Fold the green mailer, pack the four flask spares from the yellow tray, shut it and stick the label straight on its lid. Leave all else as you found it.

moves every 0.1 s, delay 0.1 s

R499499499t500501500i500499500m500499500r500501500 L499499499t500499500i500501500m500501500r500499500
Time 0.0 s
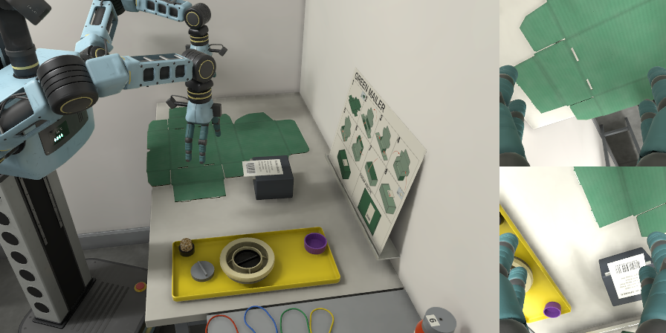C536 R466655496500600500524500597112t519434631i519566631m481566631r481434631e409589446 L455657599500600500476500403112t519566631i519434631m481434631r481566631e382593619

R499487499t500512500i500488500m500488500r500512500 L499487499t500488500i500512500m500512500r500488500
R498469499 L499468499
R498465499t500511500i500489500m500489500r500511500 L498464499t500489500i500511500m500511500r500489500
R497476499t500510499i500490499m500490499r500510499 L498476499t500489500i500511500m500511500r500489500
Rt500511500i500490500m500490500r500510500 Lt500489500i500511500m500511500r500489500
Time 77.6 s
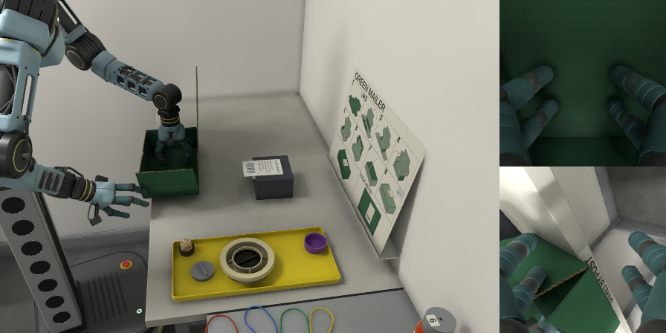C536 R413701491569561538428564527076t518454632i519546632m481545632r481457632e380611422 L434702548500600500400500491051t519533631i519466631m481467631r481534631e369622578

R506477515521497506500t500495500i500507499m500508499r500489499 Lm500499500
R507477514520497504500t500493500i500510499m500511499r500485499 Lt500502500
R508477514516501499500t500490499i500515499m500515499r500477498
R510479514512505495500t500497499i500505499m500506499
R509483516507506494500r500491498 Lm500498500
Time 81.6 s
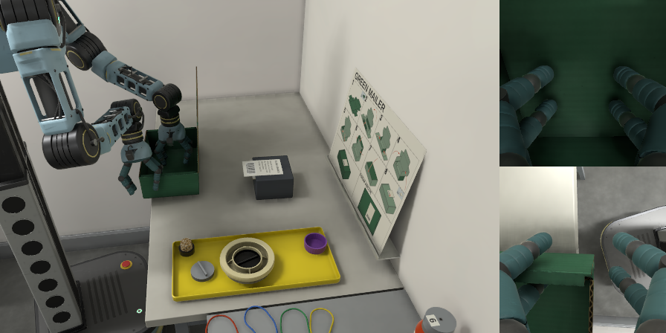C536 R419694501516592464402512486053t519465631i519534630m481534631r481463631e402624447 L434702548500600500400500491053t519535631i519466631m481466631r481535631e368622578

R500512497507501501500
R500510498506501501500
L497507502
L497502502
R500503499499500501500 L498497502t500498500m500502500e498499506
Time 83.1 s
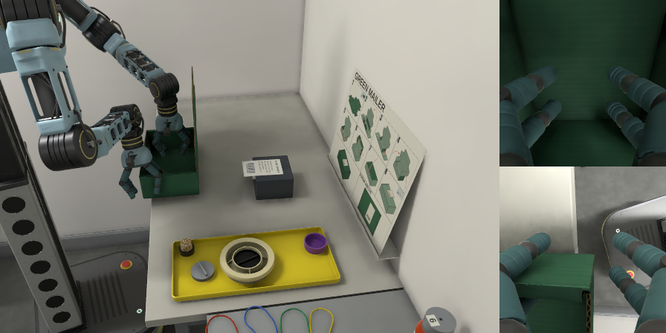C536 R419697500516595472402513488054t519464631i519534630m481534631r481464631e402623444 L434690544501600499400501491043t519529631i519470631m481471631r481531631e378613593

L512469449486500495500t500495500i500505500m500505500r500495500
L514477443483500494500t500495500i500505500m500505500r500495500
L515481441482500493500t500495500i500505500m500505500r500495500
L516484442482500493500t500495500i500505500m500505500r500495500
L515488445484500493500t500495500i500505500m500505500r500495500
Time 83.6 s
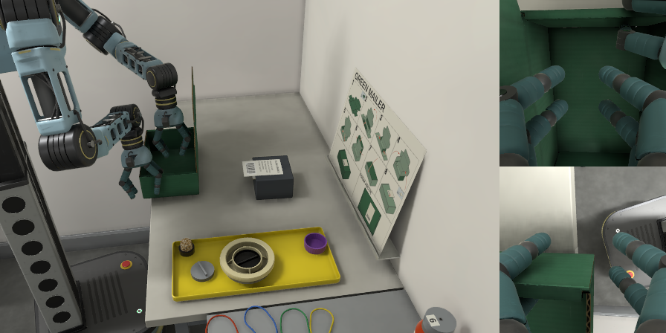C536 R419697500516595472402513488054t519464631i519534630m481534631r481464631e402623444 L440677520509597477401506490028t519521631i519477631m481478631r481524631e381613587

L514496452488500495500t500495500i500505500m500505500r500495500
L512504462493500497500t500495500i500505500m500505500r500495500e510494473
L509508475t500495500i500505500m500505500r500495500e511492480
L505506488t500495500i500505500m500505500r500495500
L502503496499500499500t500495500i500505500m500505500r500495500
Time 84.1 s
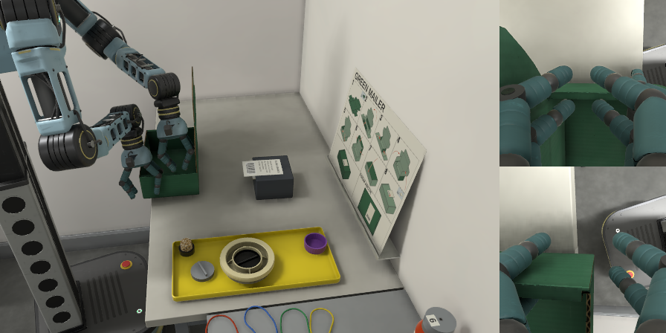C536 R419698500516595472402513488054t519464631i519534630m481534631r481464631e402623444 L446677502513593465401510489014t519514631i519484631m481485631r481517631e385612575

Lt500495500i500505500m500505500r500495500
L499500501t500495500i500505500m500505500r500495500
Lt500495500i500505500m500505500r500495500
Lt500496500i500505500m500505500r500495500
Li500505500m500505500r500495500
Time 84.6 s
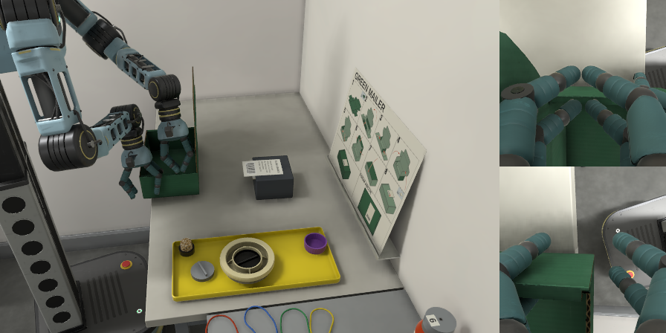C536 R419698500516595472402513488054t519464631i519534630m481534631r481464631e402623444 L447677502514592464401511489000t519506631i519491631m481492631r481510631e385611574

Li500505500m500503500r500495500
Lt500492496i500512494m500511495r500489495
Lt500495498i500506497m500506497r500494497
hold
Li500506498
Li500506498m500505498r500495498
Lt500497498m500504498
Lr500496498
Li500505497
hold
L499499501
Lt500497499
hold
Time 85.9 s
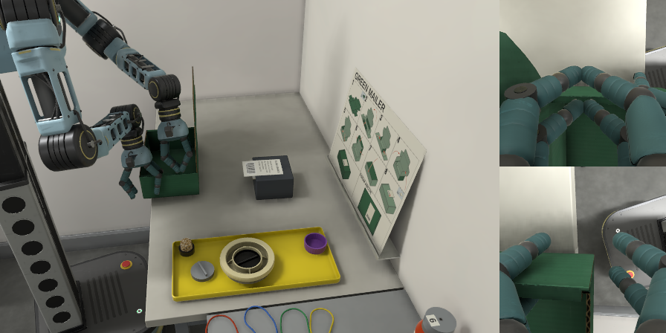C536 R419698500516595472402513488054t519464631i519534630m481534631r481464631e402623444 L447677502514592464401511489000t519505631i519492631m481494631r481507631e385611574

hold
L500502499
L500505498500499500500t500498499i500504498
R499503499500500501500 L499508499r500496498
R499504499 L499511500
R499505499501500501500 L499512500m500503498
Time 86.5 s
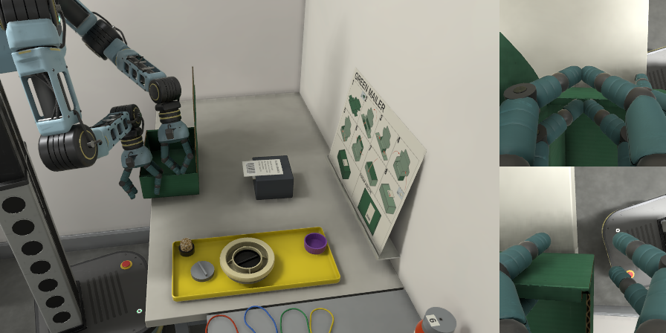C536 R419698500516595472402513488054t519464631i519534630m481534631r481464631e402623443 L447679502514592464401510488000t519505631i519492631m481494631r481507631e385612573

R499506499 L499512500
R499506500501500501500 L500511501r500497499
R500505500502500502500 L500511501r500498500e502498498
R500504500503500502500 L501512501r500499500e503498499
R500504500503500502500 L501512501
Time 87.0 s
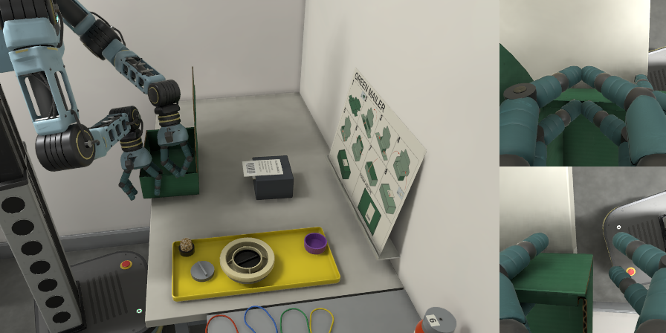C536 R419699500515596475401513489056t519462631i519534630m481534631r481464631e402622443 L446681501515592465401511488000t519505631i519492631m481493630r481505629e385611572

R501503501503499501500
R501502501503499501500
R501502501503499501500
R501502501503500502500i500502500m500502500r500499500 Lm500504499
Lr500499501
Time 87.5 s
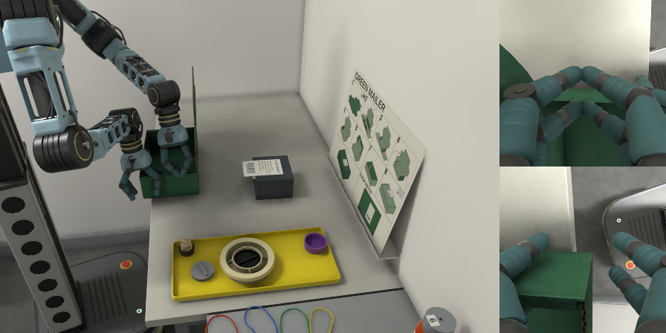C536 R419699501515597481401513489055t519463631i519534630m481534631r481464631e402622440 L446681501515592465401511488000t519505631i519492631m481493630r481506628e386611572

hold
hold
R501501500500499500500
hold
Rt499500501i500500501 Li500503498m500504500
R501500500500500500500 L501501500500500500500t500499499
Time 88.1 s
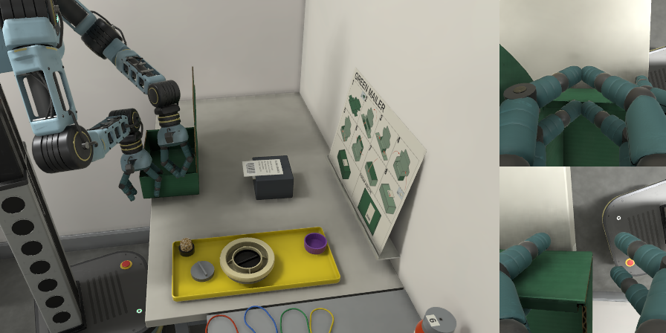C536 R419699501514597482401513489056t519464631i519536630m481536631r481464631e402621439 L446681501515592465401511488000t519505631i519492631m481493629r481506628e386611572

hold
Lm500503499
Lt500498499r500499500
hold
Rt501500499
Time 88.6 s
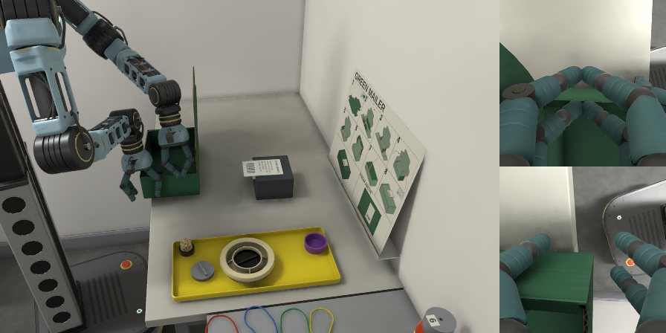C536 R419699501514597482401513489056t518464632i519536631m481536631r481464631e402621439 L447681501514593465401511488000t519506630i519492630m481493630r481506629e386611572

R499501500 L500506501499500500500
R498501500499500501500 L500512502498500500500
R498501500 L499513503i500504499
L499513503
Lr500500501
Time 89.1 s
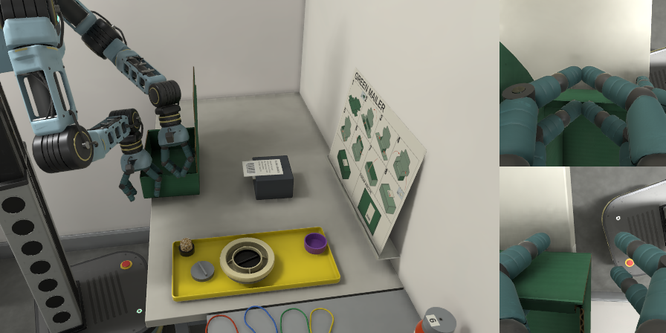C536 R419699501514597482401512490057t519463631i519536631m481536631r481463631e402621439 L447681501515592464401511488000t519505630i519492630m481493629r481506628e386611572

R501501500 L500513502
hold
hold
R499492501507499500500t500499501i500502500m500502501r500498501 L500510502
R496482503513499499500t500498501 L500505502t500499499i500503498m500503500
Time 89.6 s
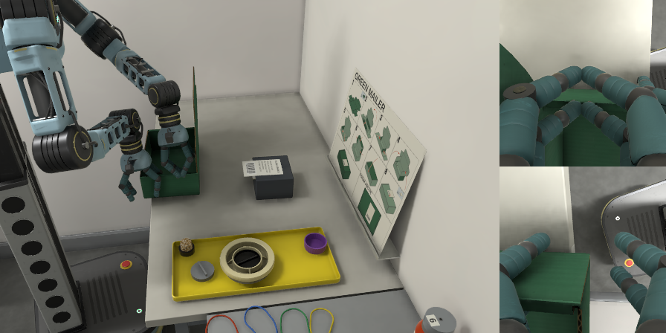C536 R418700501514597482401512490057t519463631i519536631m481536631r481463631e402621439 L447681501515592464401512488000t519505630i519492631m481492629r481505627e386611572

R494471503515499499500m500502500r500499500 L500494502t500506501i500495500m500495502r500508503
R492465502513500499500t500499500 L499483505t500521502i500481501m500481503r500522504
R492458502508500500500 L492481520500500501500t500525501i500472501m500472502r500530503
R492456502504500502500t500504500i500497500m500496500r500504500 L484487538503500502500t500524499m500475500r500525501
R500466503501499505500t500508499i500488499m500488499r500512499 L479494550504500503500t500514499r500515500e488502544
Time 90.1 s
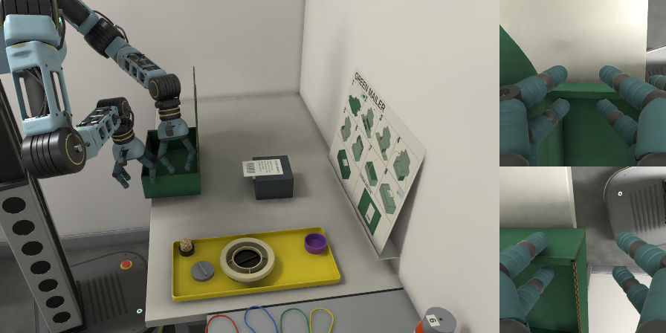C536 R416685502514599501401514491060t519462632i519538631m481538631r481462631e401615428 L446677505514593465401510488036t519526632i519474632m481474632r481526631e386611576

R509481504499498508500t500504500i500497500m500497500r500503500 L478498554505500504500t500506499m500494499r500506499e487500544
R517491505499498510500t500511498i500484497m500484497r500515497 L478500554505500504500t500502500i500498500r500501500
R518495505499498511500t500498500i500503500m500503500r500495500 L479500554506500504500
R511496503t500497500 L479499554506500504500i500501500m500501500
R504498501499499503500 L478499554506500504500
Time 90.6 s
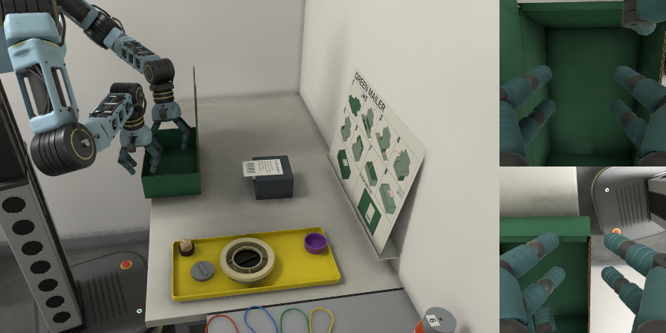C536 R420678504501600500401501488042t519470631i519528630m481528630r481472630e407614428 L437676529509596472401506488055t519535631i519464631m481464631r481535631e379612596

R500499501 L477500554505500504500t500499500
L477500554505500504500m500501500r500499500
R499500500500500500500 L478499554506500504500e480487534
L479499551506500504500
L486500535
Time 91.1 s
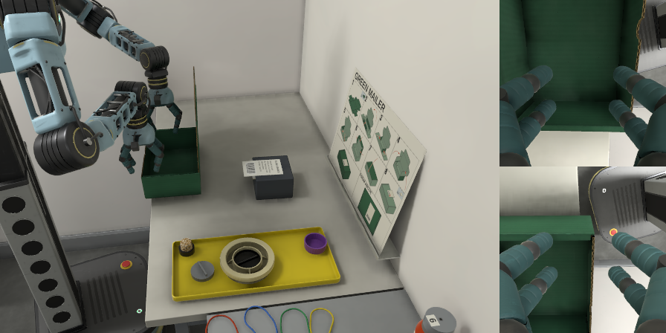C536 R421677504500600500401500488052t519466631i519534631m481534631r481466631e408614429 L427675553504598480401502488053t519535631i519465631m481465631r481535631e369609612

R499500500 L493500517
hold
hold
hold
hold
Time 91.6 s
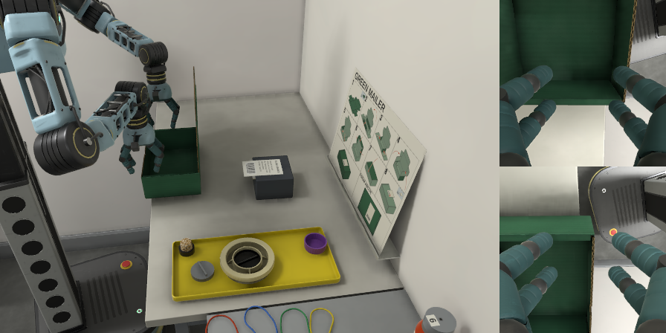C536 R421677504500600500401500488052t519466631i519534631m481534631r481466631e408614429 L424676559502598482401500488053t519535631i519465631m481465631r481535631e365606617

hold
R498499499
hold
hold
hold
R514501513 L504500520495500499500
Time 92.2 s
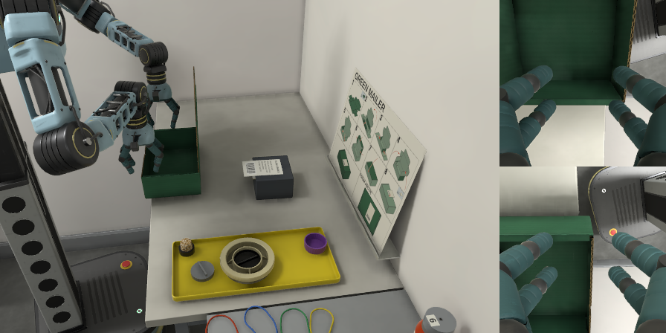C536 R421677504500600500401500488052t519466631i519534631m481534631r481466631e408614429 L424676559502598482401500488053t519535631i519465631m481465631r481535631e366606617

R530503526e511514530 L509500541489500499500
R541505536e516516540 L512500557485499498500
R541508537e516513541 L514500560484499498500
R530522530 L514500559485499498500
R518537521 L516499554486500498500
